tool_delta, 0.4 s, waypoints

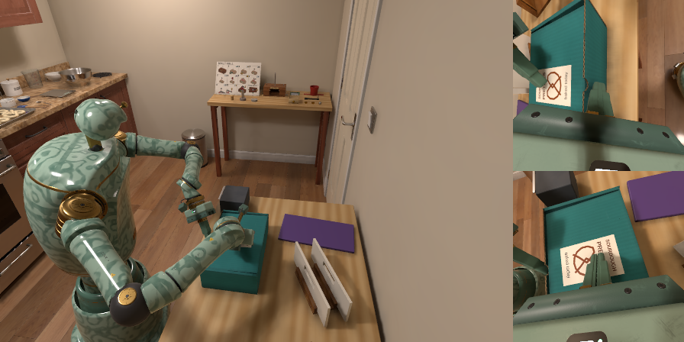R -56 738 751, 12 75 66, 98 -1 -17, 0. L -178 770 788, 36 75 -55, -75 58 30, 0. Base. Camera 842, 0 53 85, 100 1 0

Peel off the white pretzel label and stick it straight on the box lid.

R497444504502499500505 L500499500500500500501 B500500500
